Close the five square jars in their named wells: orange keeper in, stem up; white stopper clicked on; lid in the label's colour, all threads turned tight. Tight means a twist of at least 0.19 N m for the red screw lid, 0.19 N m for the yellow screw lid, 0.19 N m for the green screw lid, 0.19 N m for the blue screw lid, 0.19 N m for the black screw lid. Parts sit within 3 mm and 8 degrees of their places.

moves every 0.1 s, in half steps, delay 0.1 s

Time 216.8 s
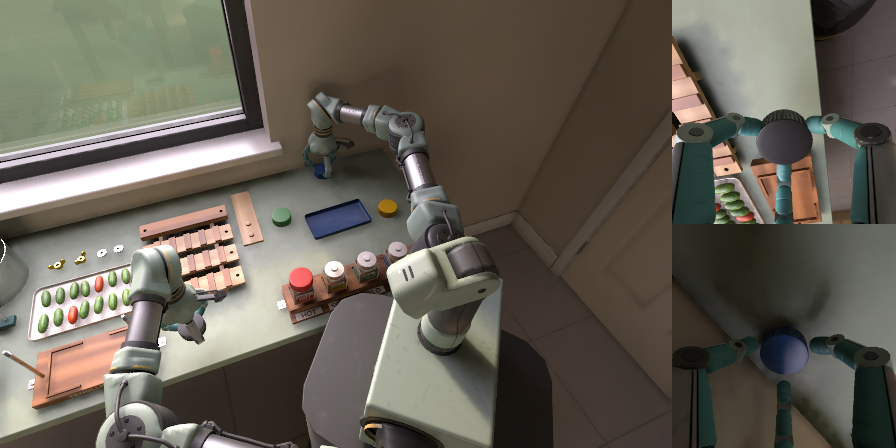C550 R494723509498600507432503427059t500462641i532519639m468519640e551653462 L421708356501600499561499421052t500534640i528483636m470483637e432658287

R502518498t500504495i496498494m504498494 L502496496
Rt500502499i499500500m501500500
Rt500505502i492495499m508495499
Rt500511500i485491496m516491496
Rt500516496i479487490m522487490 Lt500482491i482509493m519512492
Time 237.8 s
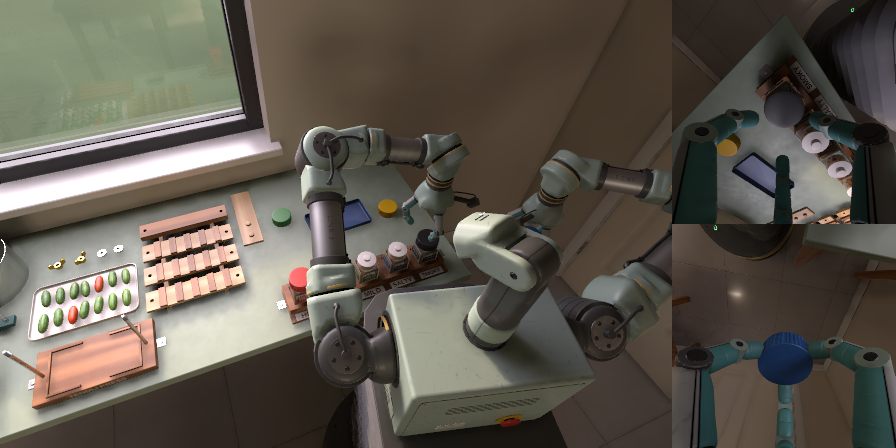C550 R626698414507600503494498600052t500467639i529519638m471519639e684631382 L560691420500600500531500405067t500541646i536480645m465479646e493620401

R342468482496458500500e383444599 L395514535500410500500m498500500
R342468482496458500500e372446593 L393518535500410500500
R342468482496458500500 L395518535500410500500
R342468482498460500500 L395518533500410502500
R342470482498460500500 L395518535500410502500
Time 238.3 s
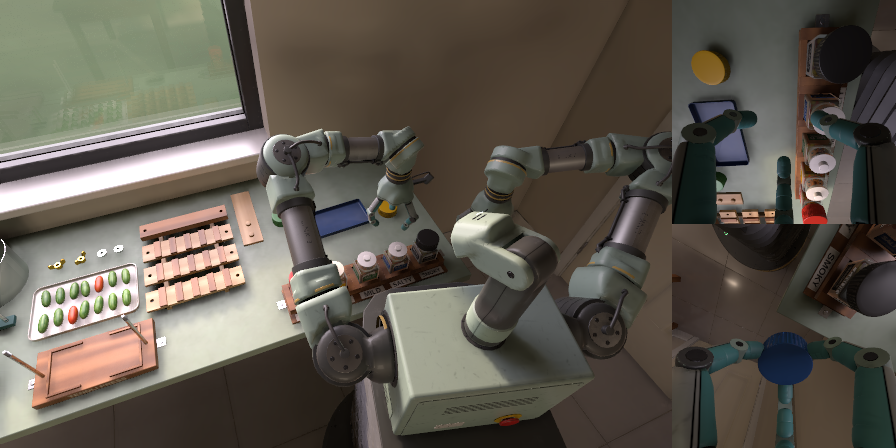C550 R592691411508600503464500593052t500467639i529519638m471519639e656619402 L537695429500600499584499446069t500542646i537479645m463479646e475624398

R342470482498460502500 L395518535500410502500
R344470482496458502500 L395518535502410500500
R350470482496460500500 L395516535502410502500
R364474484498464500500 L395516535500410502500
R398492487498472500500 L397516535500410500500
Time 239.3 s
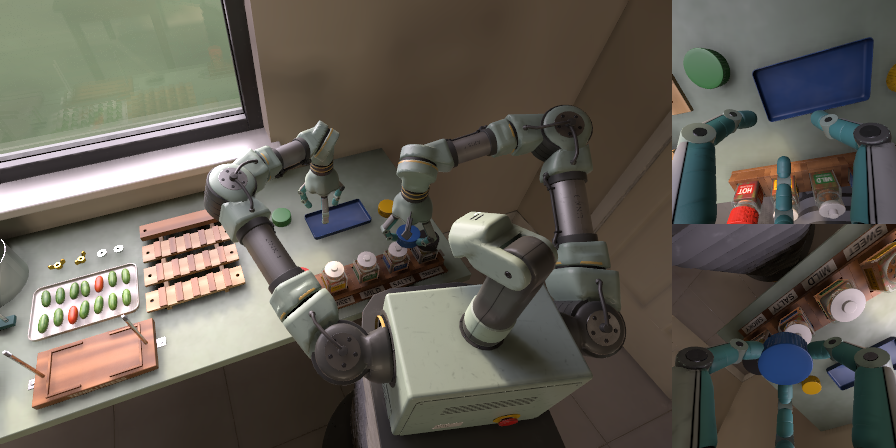C550 R550687407507600503430503572052t500467639i529519638m471519639e615615411 L491704446500600499569500572069t500542646i537479645m463479646e451634388

L397516535502410502500
L399516535500410500500
L399518535500412500500
L405520534500416500500
L427526524500432502500
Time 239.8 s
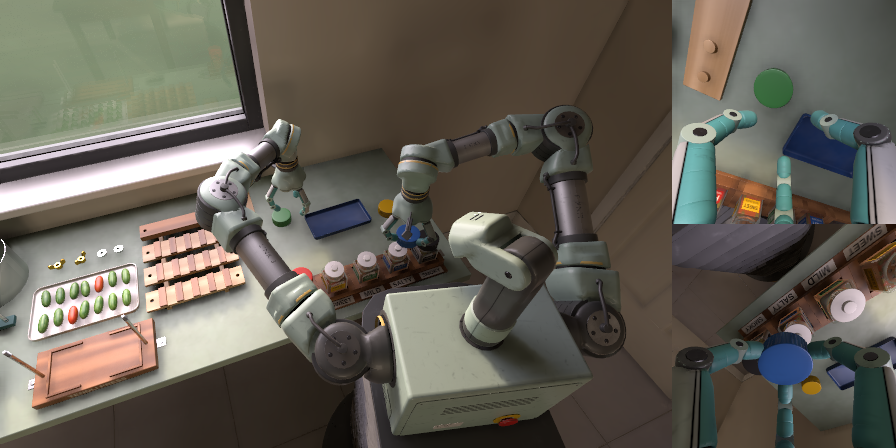C550 R550687407507600503431503572052t500467639i529519638m471519639e615615411 L468708454501600499509501600069t500542646i537479645m463479646e447640387

L456530515502452502500
L480524505502474502500
hold
hold
hold
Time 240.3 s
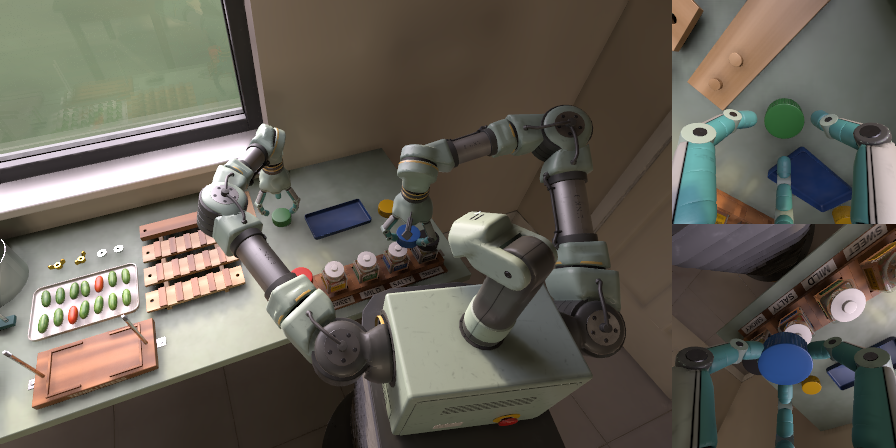C550 R550687407507600503431503572052t500467639i529519638m471519639e615615411 L462713456500600500487500599069t500542646i537479645m463479646e447644387

hold
hold
R504498498m520488490 L504496498
R506500498 L508496498
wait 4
L502514496
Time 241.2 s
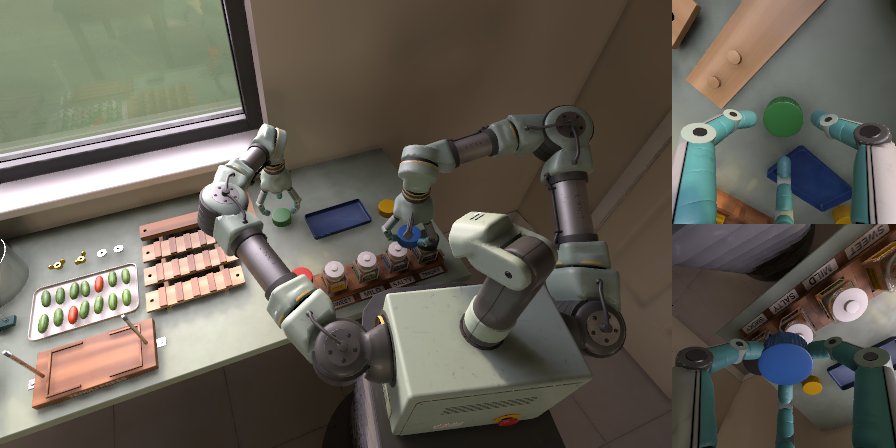C550 R551688407507600503431503572052t500468639i530518638m471519639e615615411 L463713456500600500487500599069t500542646i537479645m463479646e447644387

L504534496
L502550496
L502552496t500497496i497502495m503502495
L502544498t500496494i496502494m504502494
L502532498t500496494i496502494m504502494
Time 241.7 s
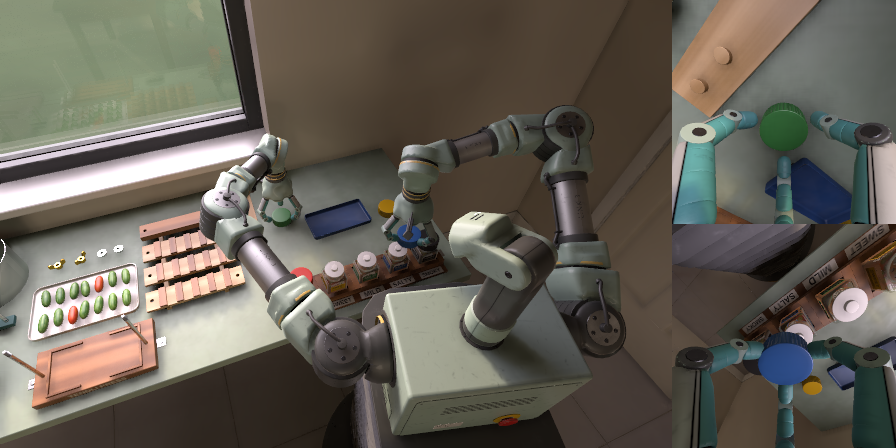C550 R550688407507600503431503572052t500468639i530518638m471519639e615615411 L463723456500600500487500599063t500540643i534480642m466480642e447649388

L502518498t500496494i496502494m504502494
Lt500496495i496502494m504502494
Li496503494m504502494
Lt500496500i497502500m503502500
Lt500493501i489506498m511507498
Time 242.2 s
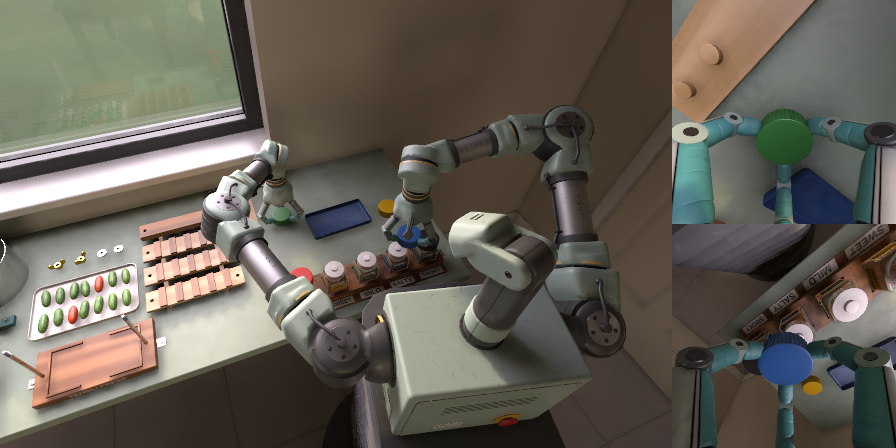C550 R551688407507600503431503572052t500468639i530518638m471519639e615615411 L463725456500600500487500599055t500536637i530482635m469482636e447651388

L502496496500498500500t500486498i482510494m518511494
R496510502500498500500 L502488498500486500500t500483496i479512491m521512491
R490522506500494500500 L502476498500470500500t500483494i481511491
R484536510500490500500 L502458498500444500500t500483494
R480542511500490500500 L502448498500420500500
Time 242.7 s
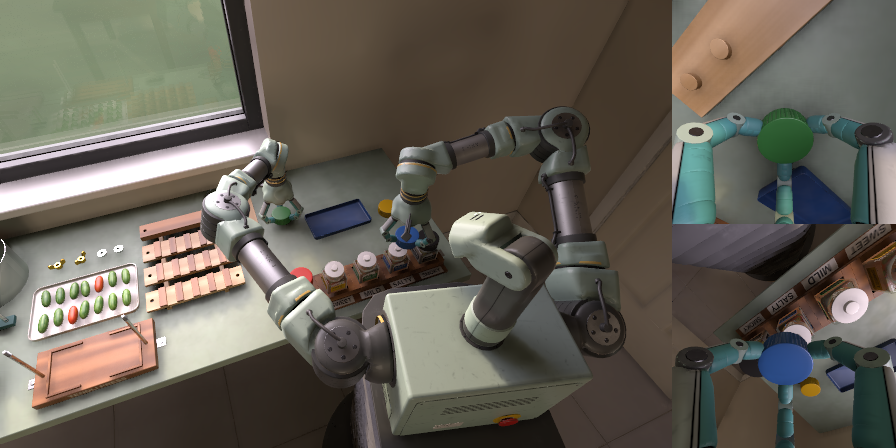C550 R549691408507600503428503570052t500468639i530518638m471519639e613617412 L463722456500600500471500596052t500535640i528484636m471484636e447649388

R484536510500492500500 L502446498500400500500
R488524508500494500500 L502456496500386500500
R496510502 L502466496500378500500
R500504500 L502476498500376500500
R502500498 L502482498498376500500t500482492i482511492
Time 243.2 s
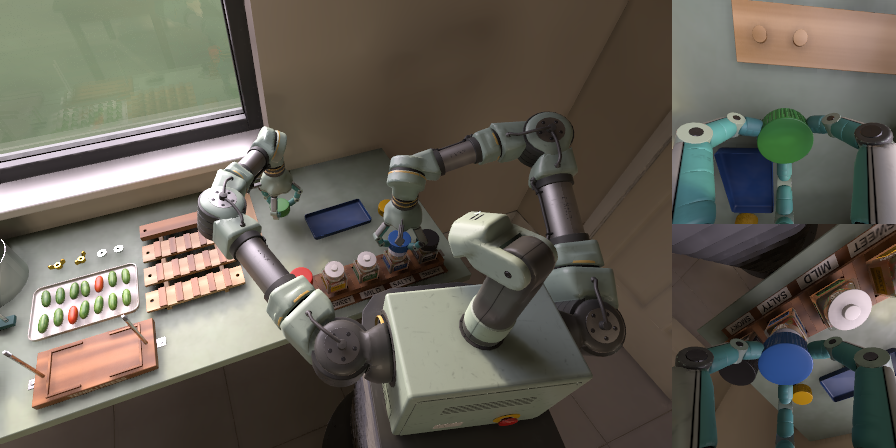C550 R546697410507600503426503567052t500468639i530518638m471519639e610621414 L463714456500600500410500543052t500535640i528484636m471484636e446646387

Rt500516493i480488491m519487490 L504484498500374500500
L504486498500374500500
L502486498500374500500
L502484496500376500500
L502484496500376500500
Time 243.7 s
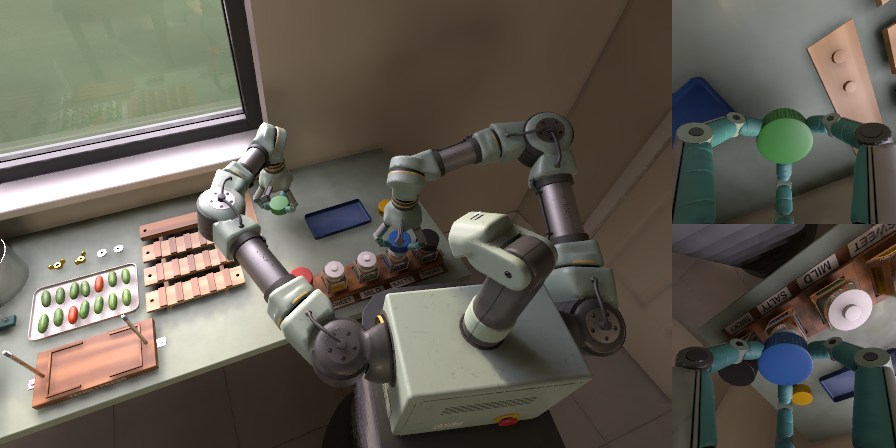C550 R546697410507600503426503567052t500467639i529519638m471518638e610621414 L463711456500600500412500452052t500535640i529483636m471483636e446647387

L502484496500374500500m519511492
L502486498500374500500
L502486498500380500500
L502486498500388500500
L502488498500414500500
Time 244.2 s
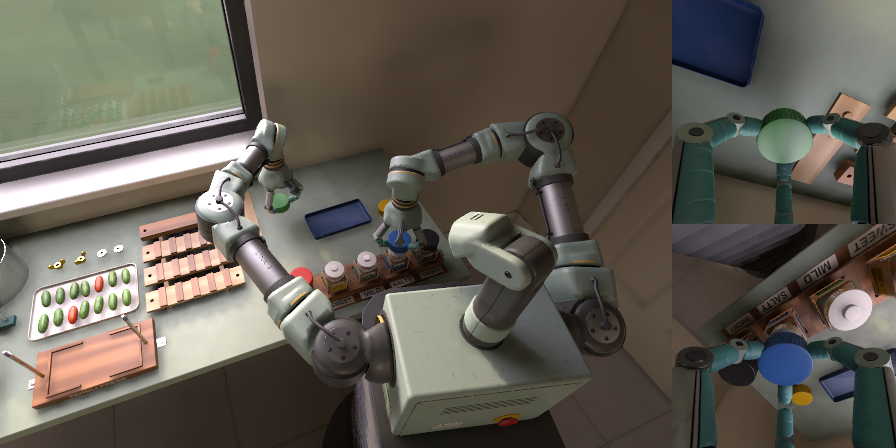C550 R546697410507600503426503567052t500467639i529519638m471518638e610621414 L463709456500600500493500400052t500535640i529483636m471483637e445648387

L502490498500438500500e504518504
L504492498500458500500e504542506
L502494498500468500500e504556506
L502496496500478500500e506552510
L500496496500488500500
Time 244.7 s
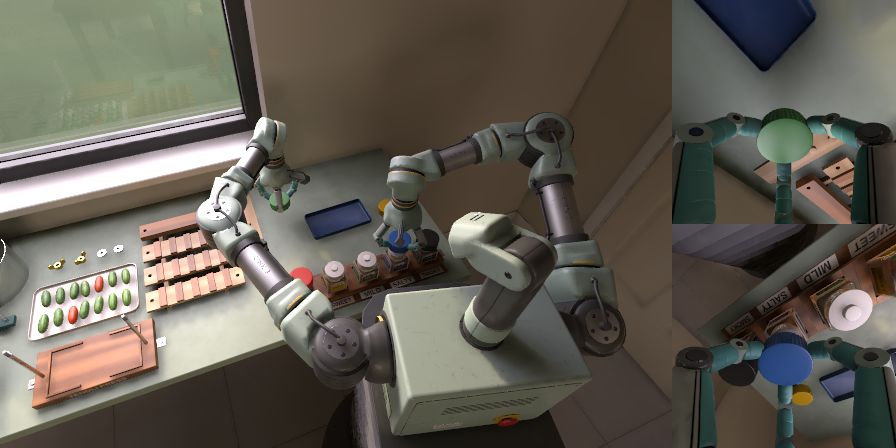C550 R546697410507600503426503567052t500467639i529519638m471518638e610621414 L463708456500600500520500402052t500535640i529483636m471483637e445655387

hold
L502496498500498500500
Lt500481492i482511493m518512492
hold
R502498498
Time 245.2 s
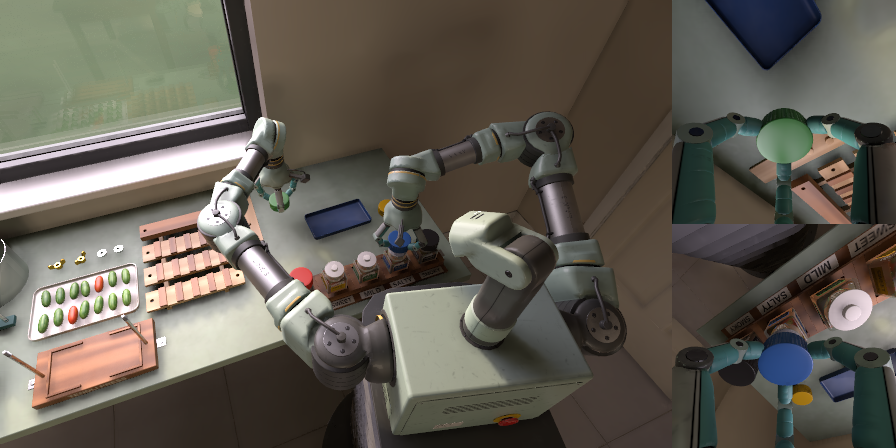C550 R546697410507600503426503567052t500467639i529519638m471518638e610620414 L463708456500600500523500403052t500535640i528483637m471483637e445657388

R502506498
R502516496
R504524496498500500500
R502528498
R502524498
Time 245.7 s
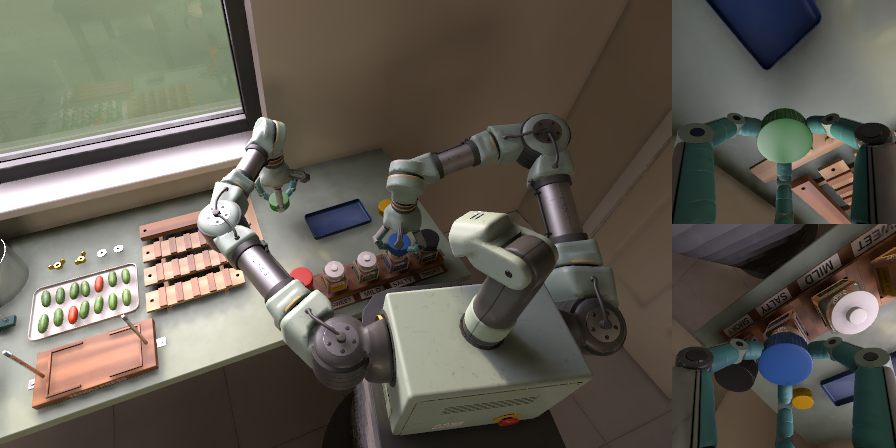C550 R546701410507600502426504567052t500467639i529519638m471518638e610623415 L463708456500600500523500403052t500535640i528483637m471483637e445657388

R502520498
R502512496 Lt500481490i483513492
hold
R502500498
hold
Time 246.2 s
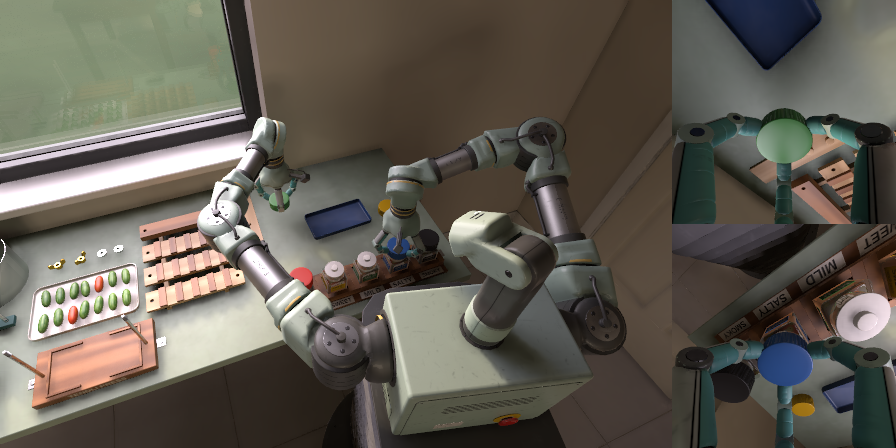C550 R546703410507600502426503567052t500467639i529518638m471518638e609625416 L463708456500600500523500403052t500534639i529483637m471483637e445657388

hold
R502500498500546500500
R502500498500594500500
R502500498500630500500
R502500498500640500500
R502500498500642500500
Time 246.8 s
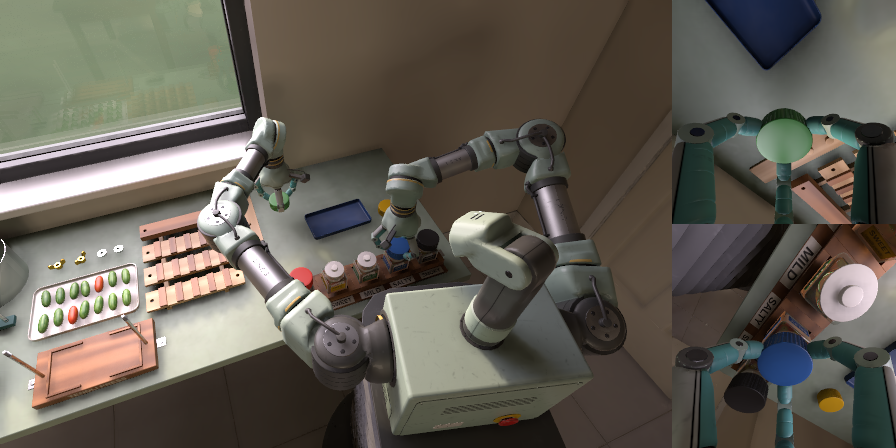C550 R546704410506600499470503595052t500467639i529518638m471518638e610628417 L463708456500600500523500403052t500534639i529483637m471483637e445657388

R502500498500642500500
R500500498500642500500
R500500498500642500500
R500500498498642500500
R502500498498642500500
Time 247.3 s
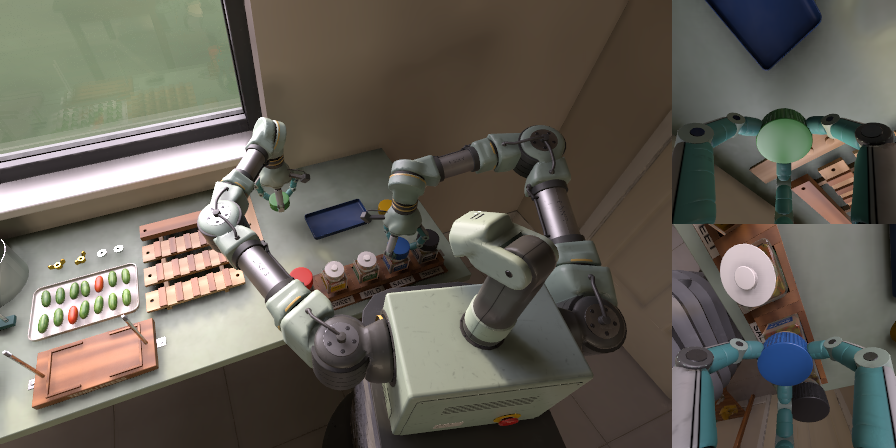C550 R546704410502600494569503572052t500467639i529518638m471518638e614633419 L463708456500600500523500403052t500534639i529483637m471483637e445657388

R502500498500642500500
R502500498500640500500
R502500498500640500500
R502500498500642502500
R502500498500642502500
